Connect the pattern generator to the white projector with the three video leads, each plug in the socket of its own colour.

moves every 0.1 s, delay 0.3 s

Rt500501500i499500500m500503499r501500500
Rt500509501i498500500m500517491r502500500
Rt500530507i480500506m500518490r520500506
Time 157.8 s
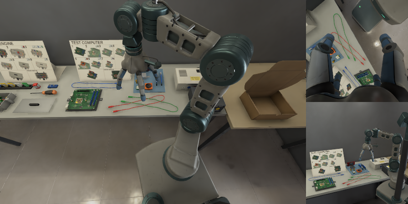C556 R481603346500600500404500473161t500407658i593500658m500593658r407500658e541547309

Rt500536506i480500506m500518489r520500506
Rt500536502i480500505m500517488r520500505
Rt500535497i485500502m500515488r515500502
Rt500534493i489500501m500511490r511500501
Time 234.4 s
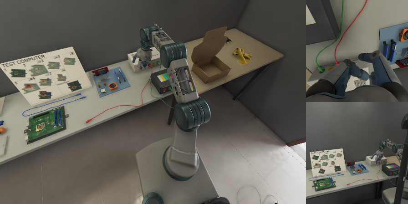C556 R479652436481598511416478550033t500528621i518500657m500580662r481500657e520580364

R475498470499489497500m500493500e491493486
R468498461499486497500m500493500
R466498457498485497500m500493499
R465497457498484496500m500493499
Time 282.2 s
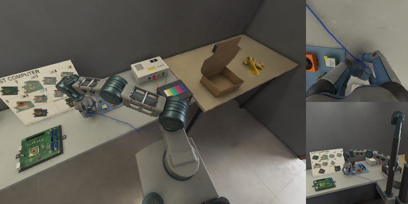C556 R396678350509600497403509524000t500528621i518500657m500545657r482500657e458598330

Ri484500490r516500490
Rm500500501
hold
Ri484500490m500501501
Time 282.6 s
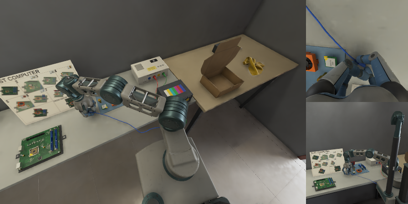C556 R396678350509600497403509524000t500528621i510500655m500545657r489500655e458598330

Rm500501500
Rm500501499
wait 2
R501490500m500499500
R503479501501501501500
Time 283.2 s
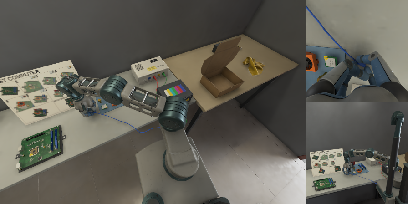C556 R396678350509600498403509524000t500528621i510500654m500545658r490500655e458598330

R509468504501505504500
R516462507502509507500
R521463510503511509500
R522468509503511510500e541477500
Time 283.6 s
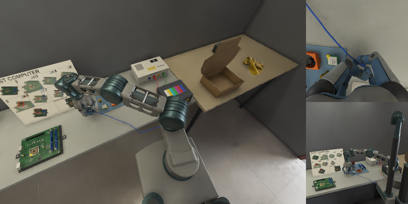C556 R397674350509600498403509524000t500528621i510500654m500545657r490500655e459595329

R519475508503511509500
R517480508503509507500
R513486506502507505500
R509490504501505503500
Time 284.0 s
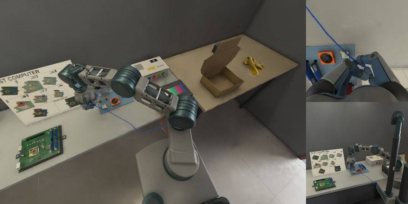C556 R404659353496600502408496538000t500528621i510500654m500545657r490500655e474584329

hold
hold
R500500500500500500500
hold
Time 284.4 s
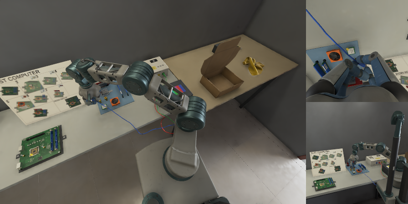C556 R410653356488599506413487548000t500528621i510500654m500545657r490500655e485579328

hold
hold
Rm500518501
Rm500519501
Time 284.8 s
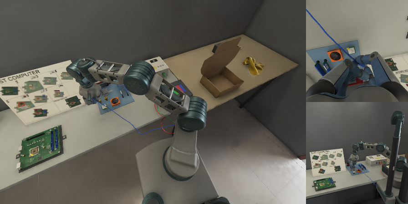C556 R410652356488599506413486548000t500528621i510500654m500545657r490500655e485579328

Rm500519500
Rm500519498
Rm500519497
Rm500519497
